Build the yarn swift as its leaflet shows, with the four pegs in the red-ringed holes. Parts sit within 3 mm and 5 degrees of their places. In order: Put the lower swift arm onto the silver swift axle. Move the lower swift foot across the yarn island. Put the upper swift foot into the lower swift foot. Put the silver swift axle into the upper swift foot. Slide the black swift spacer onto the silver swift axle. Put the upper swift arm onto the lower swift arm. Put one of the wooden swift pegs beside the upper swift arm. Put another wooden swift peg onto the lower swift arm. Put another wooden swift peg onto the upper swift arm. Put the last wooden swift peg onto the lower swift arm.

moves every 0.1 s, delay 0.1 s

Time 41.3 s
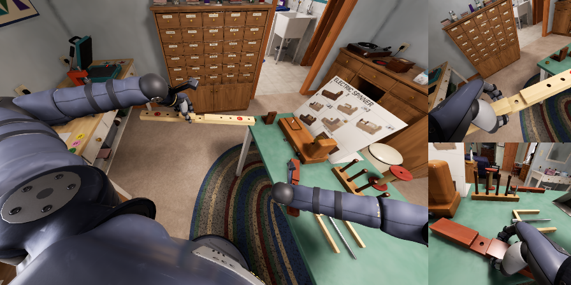C550 R589661309516589543594499467033t516521624i523570625m507570625r490543556l478542551e612580259 L474599367526597500503500400029t515476624i523432625m506432624r490457556l478458551e386556314 E528550

hold
Rt503545480
hold
E498500
E485500
E459500
E427500
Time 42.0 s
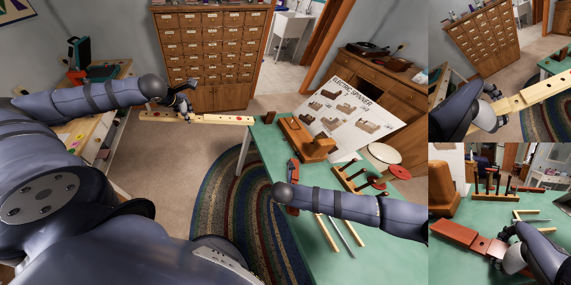C550 R588661310515589543595499468033t516521624i523570625m507570625r490543556l478542551e612580260 L472599366526597501505499400029t515476624i523432625m506432624r490457556l478458551e385556312 E527550

E395499
E370499
E354499
E349499
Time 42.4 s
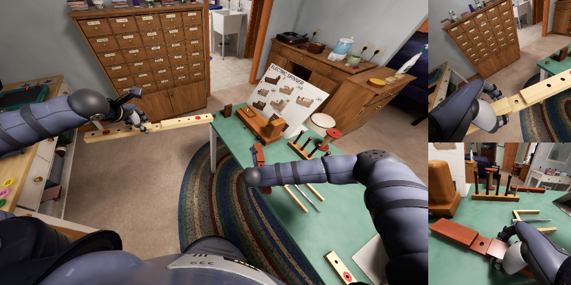C550 R552661338498589545600499506033t516521624i523570625m507570625r490543556l478542551e593580301 L424599347524597510542499409029t515476624i523432625m506432625r490457556l478458551e363556263 E505550

E356499
E373500
E400500
E434500
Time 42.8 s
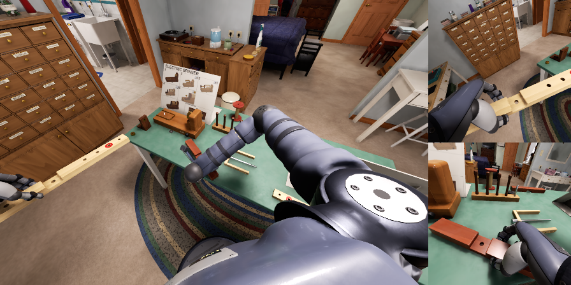C550 R480661349471589535577499564033t516521624i523570625m507570625r490543556l478542551e535580343 L371599281513597522587499451029t515476624i523432625m506432625r490457556l478458551e371556178 E469550

hold
hold
hold
Rt502545480i498479493
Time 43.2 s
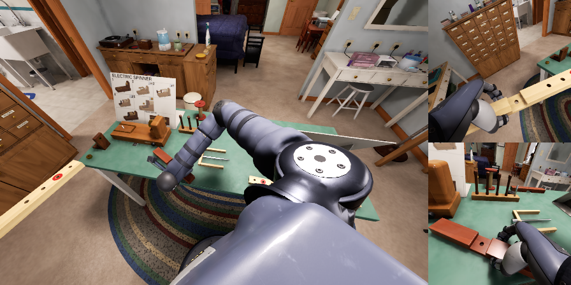C550 R454661342464589528561499579033t516521624i523570625m507570625r490543556l478542551e509580348 L363599251508597525596499471029t515476624i523432625m506432624r490457556l478458551e386556151 E456550

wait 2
Rt502543482i498480494m498480492
Rt500522494i500490498m499490497
Rt500499500i500501500m501500500
Rt500498500i500502500m501501500
Rt500498500i499503500m501503500
